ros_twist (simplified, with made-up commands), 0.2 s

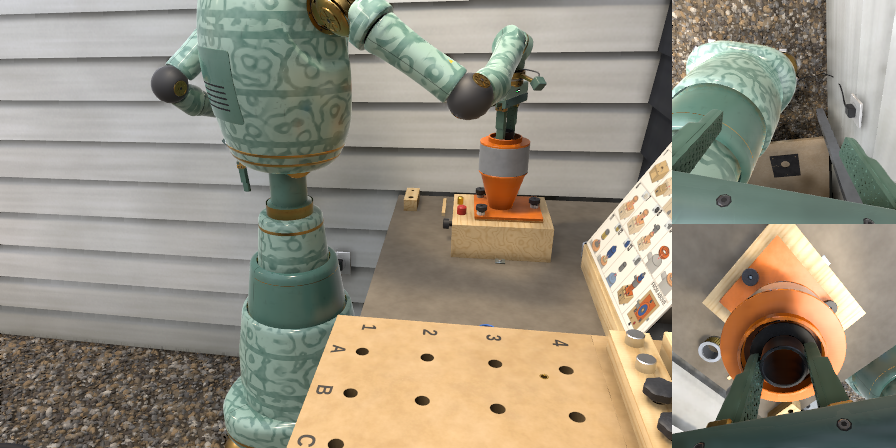R 436 -333 1014, 1 1 -100, -97 -24 -1, 39. L 44 266 816, 6 -10 -99, 91 40 1, 110. Base. Camera -688 -1310 1395, 49 78 -39, 84 -55 -4

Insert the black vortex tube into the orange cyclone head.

right_twist: {linear: {x: 0.001, y: 0.001, z: 0.005}, angular: {x: 0.00, y: 0.00, z: 0.00}}
right_gripper: {position: 0.029}
left_twist: {linear: {x: 0.000, y: 0.000, z: 0.000}, angular: {x: 0.00, y: 0.00, z: 0.00}}
left_gripper: {position: 0.110}
cmd_vel: {linear: {x: 0.000, y: 0.000}, angular: {z: 0.00}}
